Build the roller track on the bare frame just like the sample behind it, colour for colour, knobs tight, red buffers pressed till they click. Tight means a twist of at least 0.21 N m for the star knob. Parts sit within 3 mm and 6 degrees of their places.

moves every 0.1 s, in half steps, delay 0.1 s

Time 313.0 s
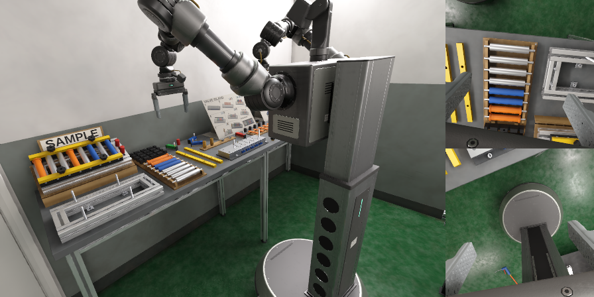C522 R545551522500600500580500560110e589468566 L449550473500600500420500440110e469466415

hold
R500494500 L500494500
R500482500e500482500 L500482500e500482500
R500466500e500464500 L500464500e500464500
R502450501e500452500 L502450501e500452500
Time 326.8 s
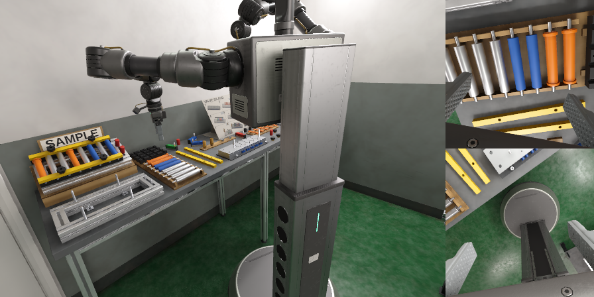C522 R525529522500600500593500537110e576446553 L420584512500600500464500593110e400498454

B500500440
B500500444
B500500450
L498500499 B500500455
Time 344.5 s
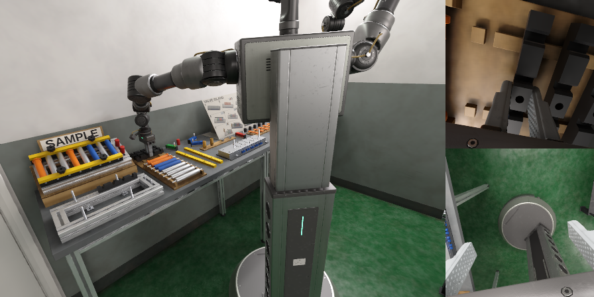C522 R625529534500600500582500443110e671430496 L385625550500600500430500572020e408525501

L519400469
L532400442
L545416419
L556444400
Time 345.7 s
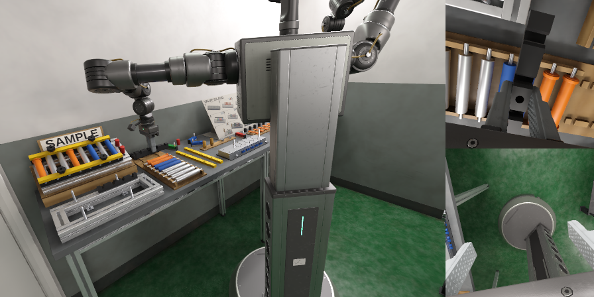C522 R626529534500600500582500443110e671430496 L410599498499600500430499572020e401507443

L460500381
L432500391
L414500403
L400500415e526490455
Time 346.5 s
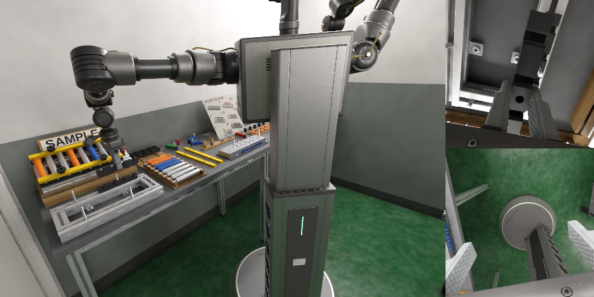C522 R626529534500600500582500443110e671430496 L383600458501600500430500572020e413501414

L390500442
L401500447
L412500455
L428500463
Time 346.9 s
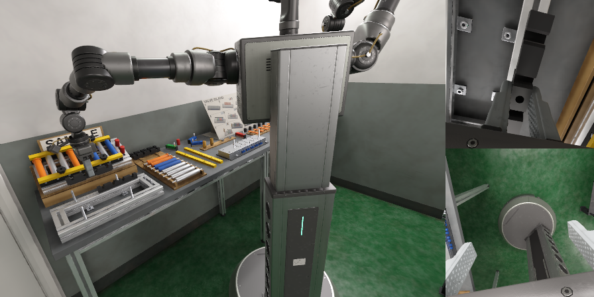C522 R625529534500600500582500443110e672430496 L361599446501600500430500572020e410501421

L443500471
L459506482
L473510489
L488514497
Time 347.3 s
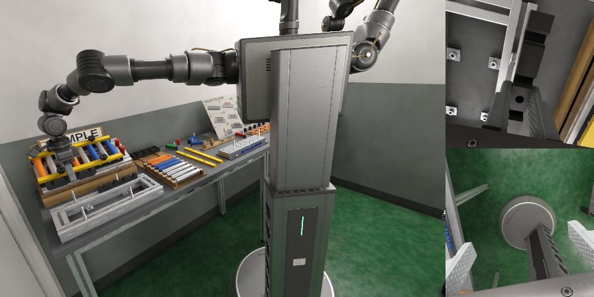C522 R625529534500600500582500443110e671430496 L348600439500600500430500572020e405504431

L497514498
L500510500
hold
hold
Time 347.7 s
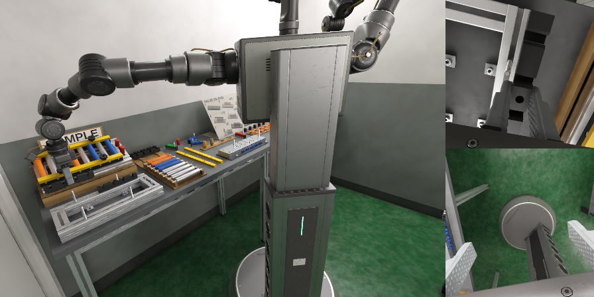C522 R625529534500600500582500443110e671430496 L347603438500600500430500572020e404506434

hold
L503500495
L505504489
L507506486
L507508486
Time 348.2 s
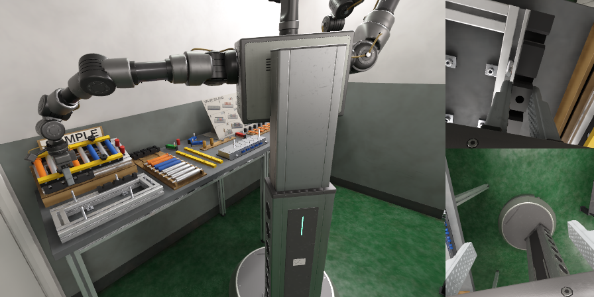C522 R625529534500600500582500443110e671430496 L347603438500600500430500572020e404506433

L506510485
L505510486
L504510491
L503512495
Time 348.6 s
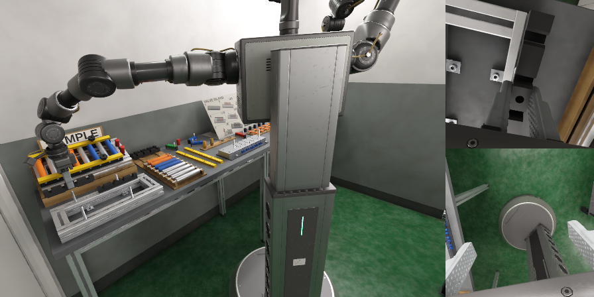C522 R626529534500600500582500443110e671430496 L348605435500600500430500572020e405507431

L501516496
L499522497
L500530500
L500536500
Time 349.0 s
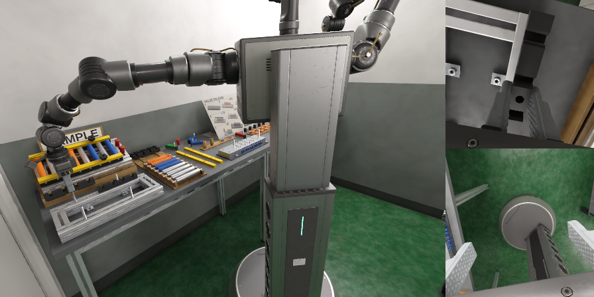C522 R626529534500600500582500443110e671430496 L349609434500600500430500572020e405509431

L500540500
L500540500
L500534500
L500524500
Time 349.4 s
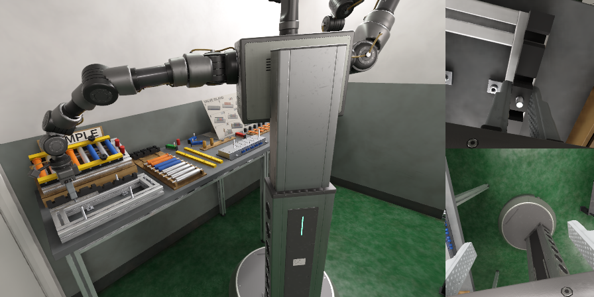C522 R625529534500600500582500443110e671430496 L349617434500600500430500572020e404514434

L501512498
hold
hold
L500500500
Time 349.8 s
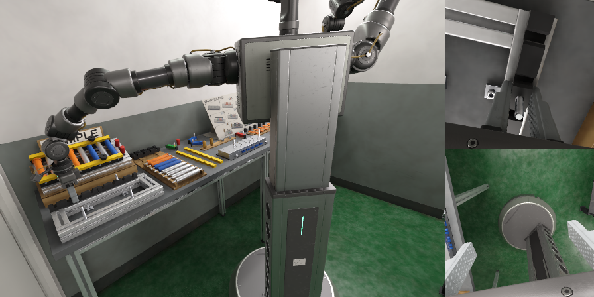C522 R626529534500600500582500443110e671430496 L349620434500600500430500572020e404516435

hold
hold
L500500500500500500510
hold
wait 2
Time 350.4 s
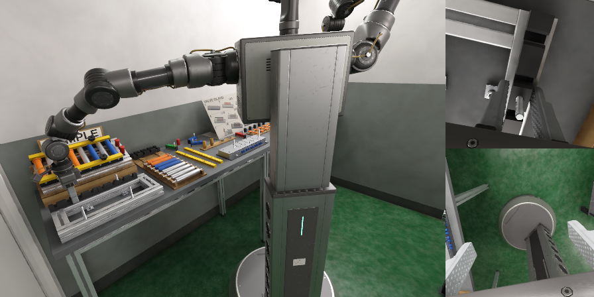C522 R626529534500600500582500443110e671430496 L349620434500600500430500572030e404517435

L502488501
L502468501
L508442503
L517418514e511444459
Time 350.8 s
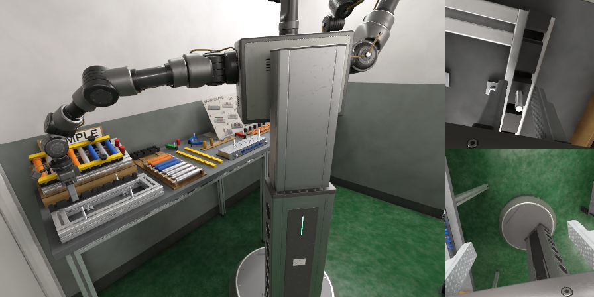C522 R625529534500600500582500443110e671430496 L349616434500600500430500572030e404515434

L534412532
L562438562
L585472585
L598494598
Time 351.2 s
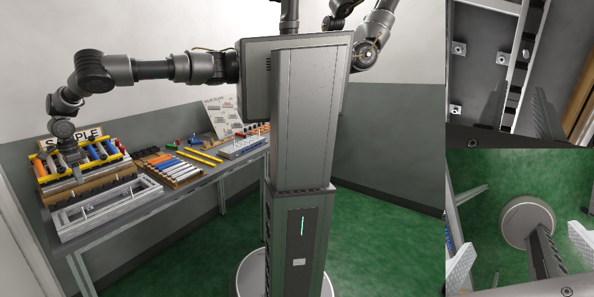C522 R626529534500600500582500443110e671430496 L358602442500600500430500572030e408503425

L600500599
L598502601e502508494
L598502605e492514516
L588502613e480518540
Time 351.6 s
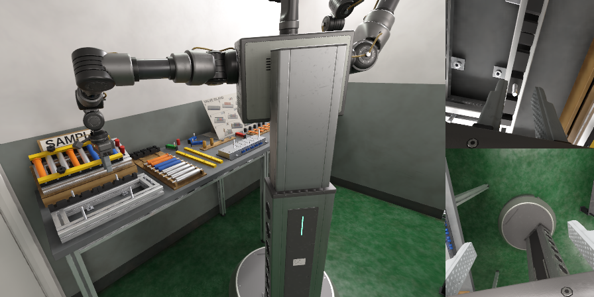C522 R626529534500600500582500443110e671430496 L377602462499600500430500572030e410502420

L576502619e472520563
L560502628e465520583
L544502631e464520599
L525500633e468520611
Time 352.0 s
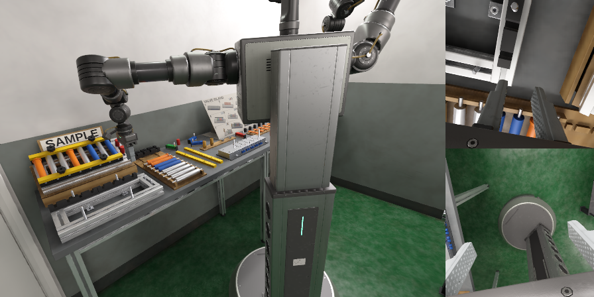C522 R626529534500600500582500443110e671430496 L391602486500600500430500572030e405506431

L510500638
L494500636
L480500636
L469500634
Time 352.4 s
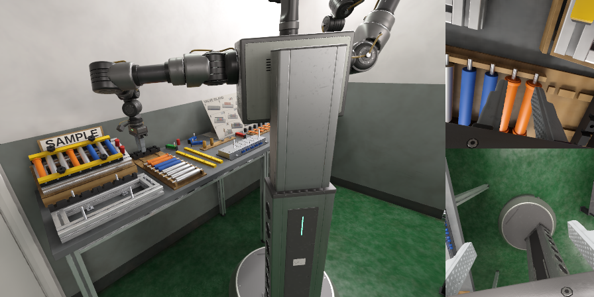C522 R626529534500600500582500443110e671430496 L392602514500600500430500572030e400510455

L464500631
L465502623
L468506611e526508626
L473514593
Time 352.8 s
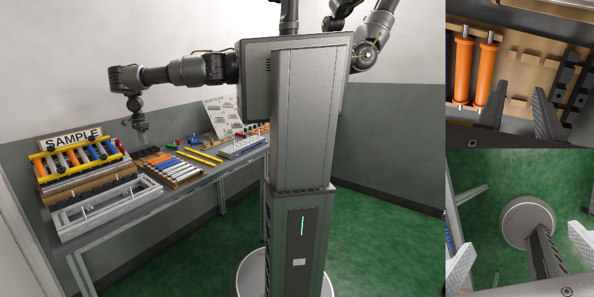C522 R625529534500600500582500443110e671430496 L385603539501600500430501572030e401514482

L475526575
L480546554
L487556537
L492552519
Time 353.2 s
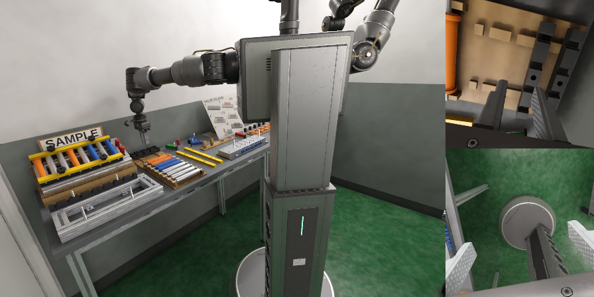C522 R626529534500600500582500443110e671430496 L381609554501600500430501572030e408517503

L496538507
L497518501
hold
hold
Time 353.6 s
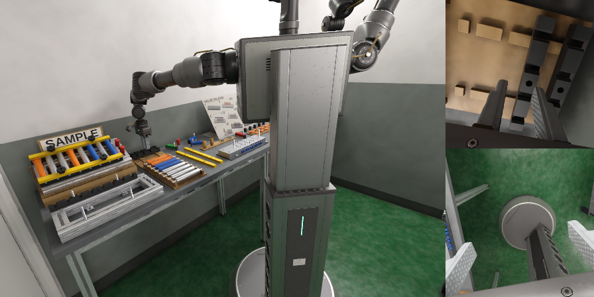C522 R625529534500600500582500443110e671430496 L380616555500600500430500572030e412522509

hold
L493512507
L487524513
L489536512
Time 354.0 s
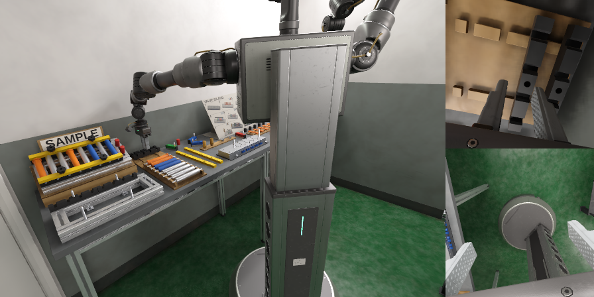C522 R626529534500600500582500443110e671430496 L379617556500600500430500572030e412523510

L493540507
L495538504
L497530501
L500518500
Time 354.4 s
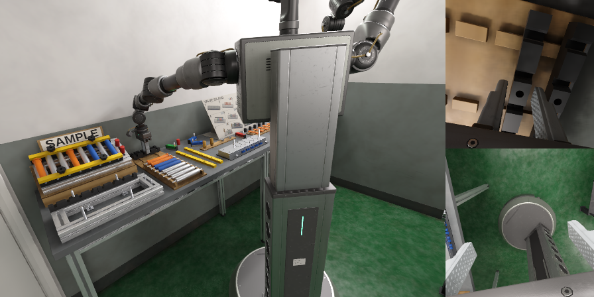C522 R626529534500600500582500443110e671430496 L378625558500600500430500572030e419530518

L500506500
hold
L500498500500500500485
hold
hold
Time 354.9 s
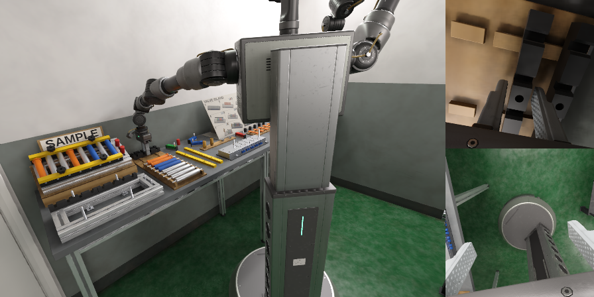C522 R626529534500600500582500443110e671430496 L378626558500600500430500572030e420532519

hold
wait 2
L500500500500500500495
hold
hold
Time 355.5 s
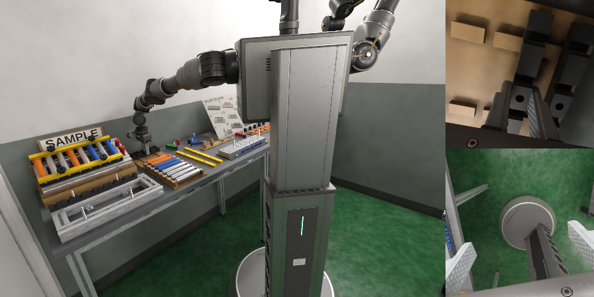C522 R626529534500600500582500443110e671430496 L378626558500600500430500572020e420532519

L501478498
L503452495
L513416485
L527396470
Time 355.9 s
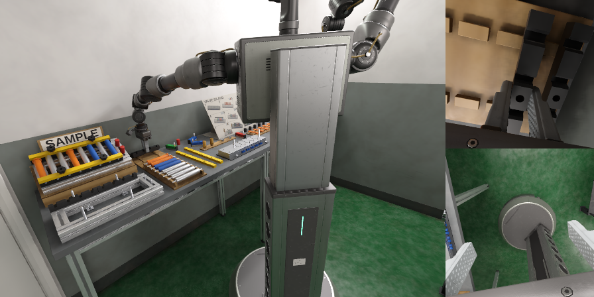C522 R625529534500600500582500443110e671430496 L378620557500600500430500572020e417528516

L545400451
L560420437
L574448422
L585472410
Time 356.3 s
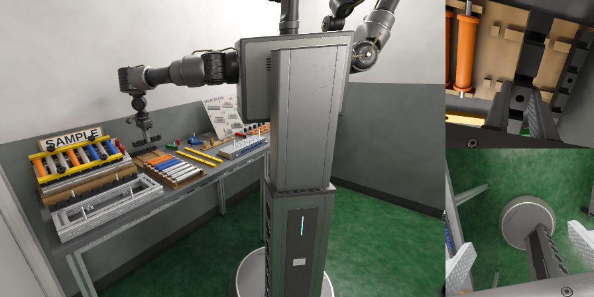C522 R626529534500600500582500443110e671430496 L388602547499600500430499572020e405516495

L585490396
L575498382
L556500371
L536500362e497480377
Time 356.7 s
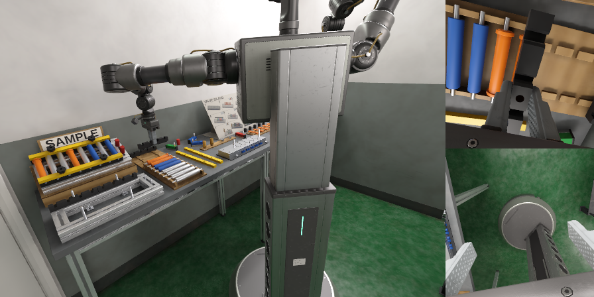C522 R626529534500600500582500443110e671430496 L403600526499600500431499572020e400512472

Re501502496 L513500359e507482369
L493502360e516482366
L478502362e527480368
L466502365e534474375
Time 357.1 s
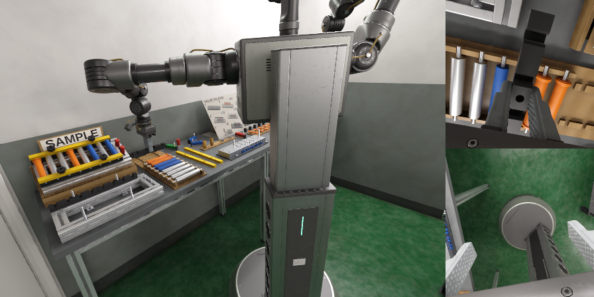C522 R626529534500600500582500443110e671430496 L405600499500600500430500572020e401508446

L457500367e542476378
L453498369e546476393
L452500371e549480403
L452498371499498502500e550480416
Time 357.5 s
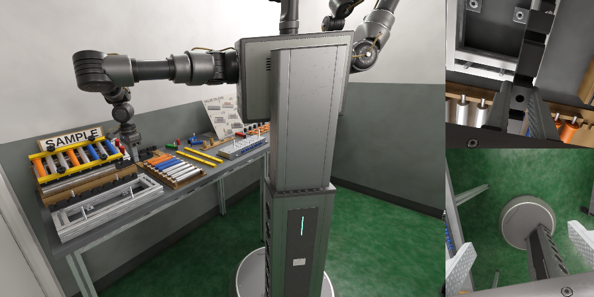C522 R626529534500600500582500443110e671430496 L396600472500600500430500572020e409503423

L451500370e550482423
L451498373e547482435
L451498373e540484448
L451500373e535488459
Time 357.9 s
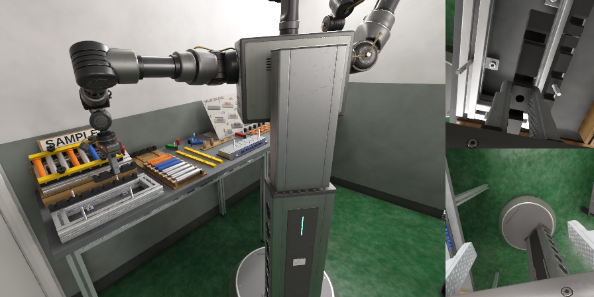C522 R626529534500600500582500443110e671430496 L386600446500600500430500571020e419500407

L453500381
L459500390
L465496409
L471498425
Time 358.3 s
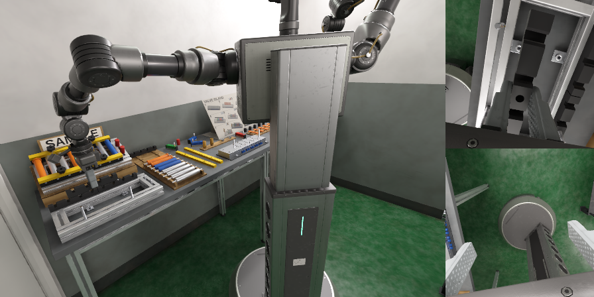C522 R626529534500600500582500443110e671430496 L378600422500600500430500571020e424498401

L478502447
L485506461
L491512477
L497516491
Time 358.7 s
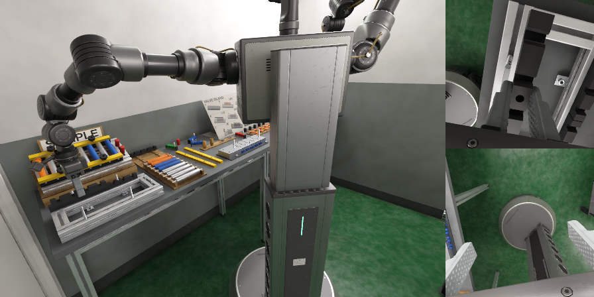C522 R625529534500600500582500443110e671430496 L373600412500600500430500571020e425498400

L500514500
hold
hold
hold
L503502495
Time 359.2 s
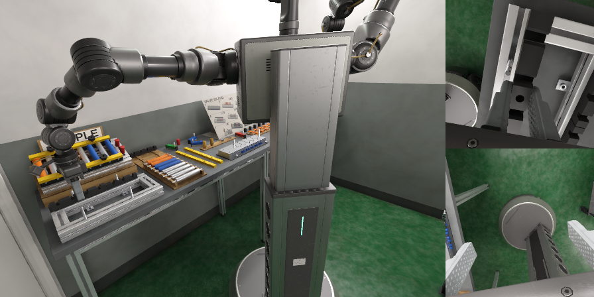C522 R625529534500600500582500443110e671430496 L373603412500600500430500571020e424499400

L504504491
L505506486
L506508485500502500500
L507510486
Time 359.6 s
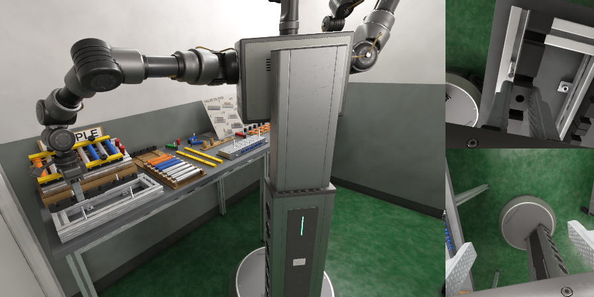C522 R626529534500600500582500443110e671430496 L374604410500600500430500571020e425500400

L506510487
L504510491
L503512492
L501516496
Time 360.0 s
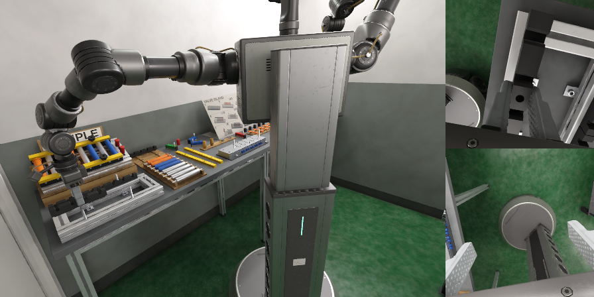C522 R626529534500600500582500443110e671430496 L375606407500600500430500572020e426501399

L498520499
L500530500
L500538500
L500542500
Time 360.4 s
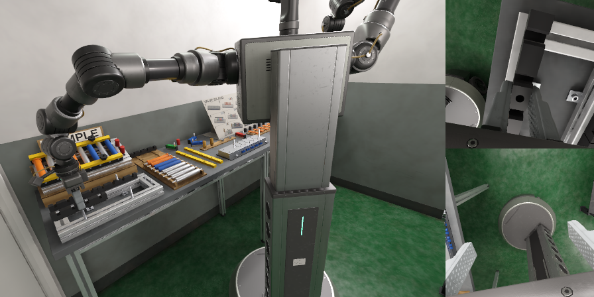C522 R626529534500600500582500443110e671430496 L375610407500600500431500572020e425504399

L499540502
L500534500
L501524498
L502512501
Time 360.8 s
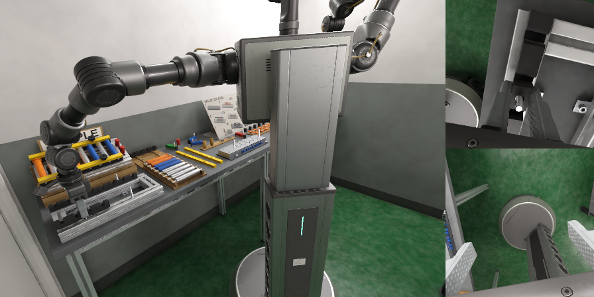C522 R625529534500600500582500443110e671430496 L375618407500600500430500572020e424510400

hold
hold
hold
L500502500500500500510
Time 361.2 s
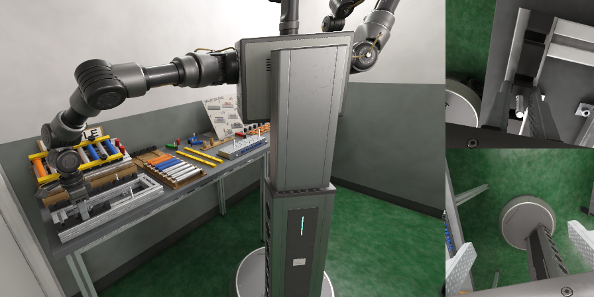C522 R626529534500600500582500443110e671430496 L375620407500600500430500572020e423511401

Le505510496
hold
hold
L500496500
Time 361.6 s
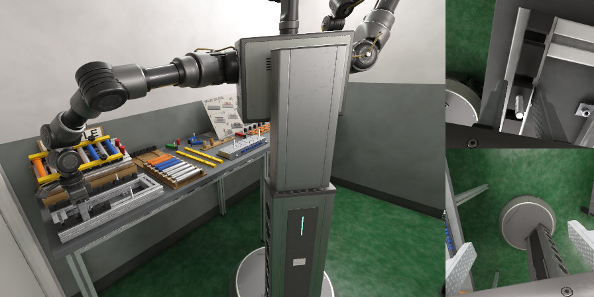C522 R626529534500600500582500443110e671430496 L375620407500600500430500572030e424513400

L500478500
L502456501
L504426512502500501500
L507408532502500501508
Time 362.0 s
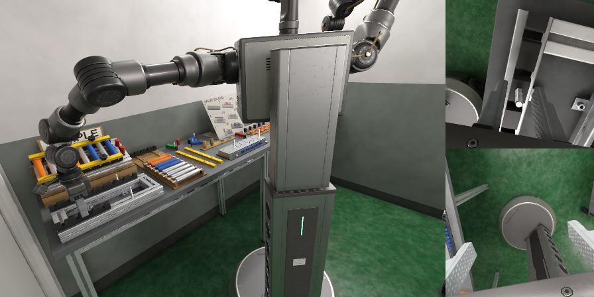C522 R625529534500600500582500443110e671430496 L375614407500600500430500572030e424509399

L516426569503500502500
L524460603503500502500
L524488628505500503500
L524498632505500503500
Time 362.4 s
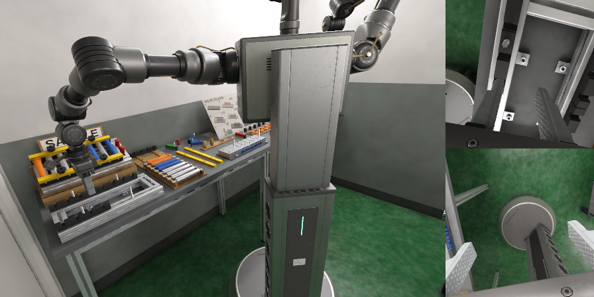C522 R626529534500600500582500443110e671430496 L379602423498600502430497572038e427499398

L525502631507500504500e476520525
L528500630507500504500e470524533
L529500628505500503500e464524543
L528498630505500503500
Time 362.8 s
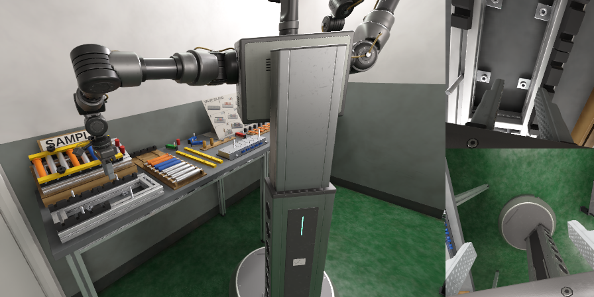C522 R625529534500600500582500443110e671430496 L383602449494600505431492572038e422502403

L528500630505500503500
L527500632507500504500
L528500630507500504500e454520578
L527498632507500504500e455522588
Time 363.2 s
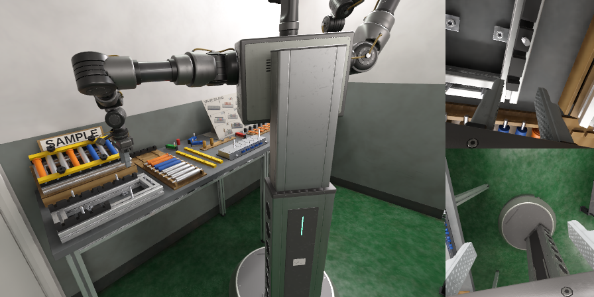C522 R625529534500600500582500443110e671431496 L389602475491599509431488571038e413505415

L523498629505500503500e456520596
L519500632504500505500e459518607
L513500630504500505500
L506500630505502506500
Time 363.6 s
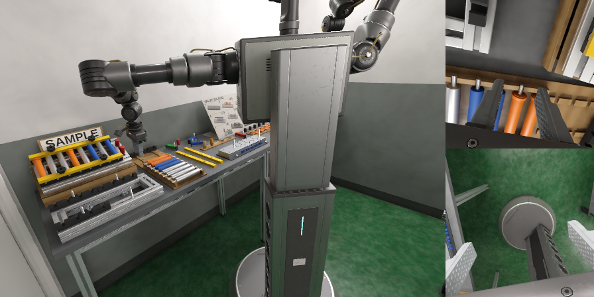C522 R626529534500600500582500443110e671430496 L393602502488599512431483571038e404509435

L498500631507502504500
L487498629507500504500
L471498628505500503500
L459498624504500505500
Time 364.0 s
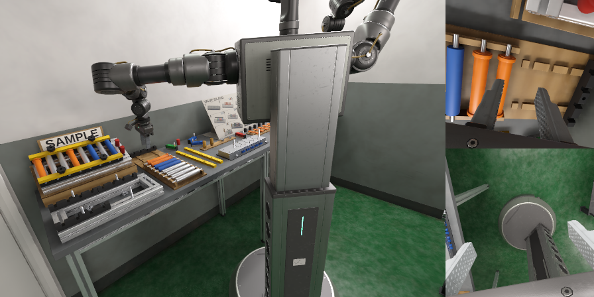C522 R626529534500600500582500443110e671430496 L392602528485598516432479570038e399511458

L449502618505500506500
L445506605505500506500
L446518587504500505500e515508588
L452532574
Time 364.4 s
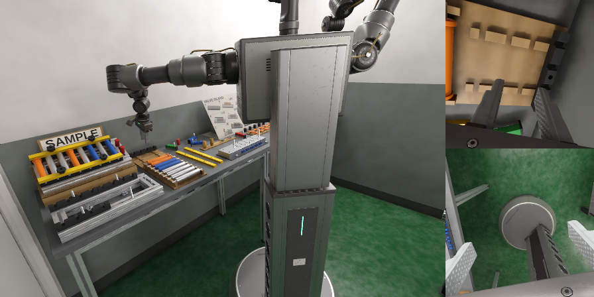C522 R626529534500600500582500443110e671430496 L382603551482597518433475569038e400513479

L459546557502500504500
L469556542503500502500
L477550523
L485538512
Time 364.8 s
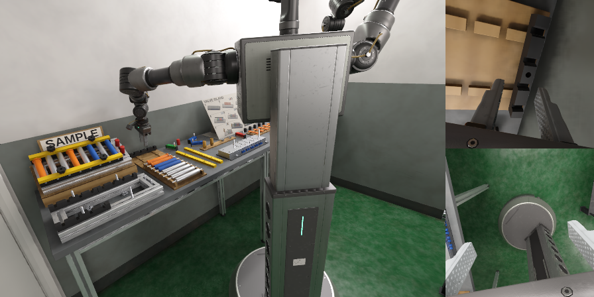C522 R626529534500600500582500443110e671430496 L375612562481596520433473569038e405517495

L493520503
hold
hold
hold
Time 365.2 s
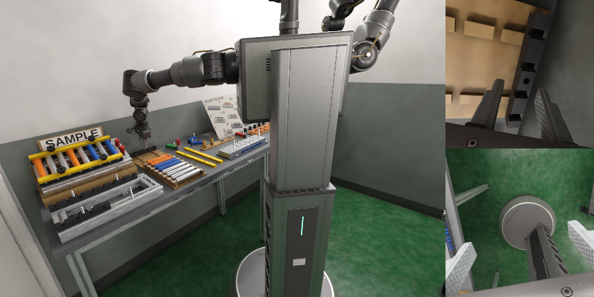C522 R626529534500600500582500443110e671430496 L373616563481596520433473569038e406520498

hold
hold
L498500499
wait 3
L495512504
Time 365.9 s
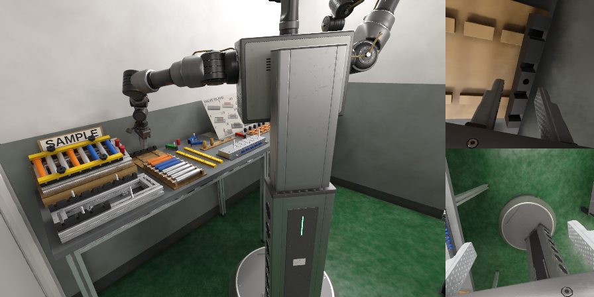C522 R626529534500600500582500443110e671430496 L373616563481596520433472569038e406520498

L490526508
L489538509
L487540508
L492536509
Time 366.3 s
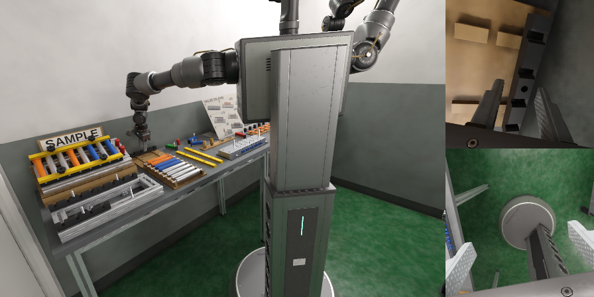C522 R626529534500600500582500443110e671430496 L371621564481596520433473569038e408523501

L494526505
L499514502
hold
L500500500
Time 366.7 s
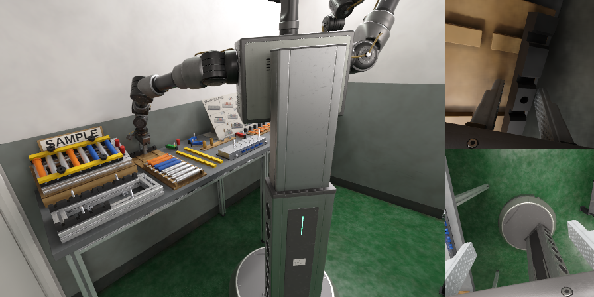C522 R626529534500600500582500443110e671430496 L370626565481596520433473569038e411527505

L500500500499500502477
L500500500
L500498500500500500500
hold
hold
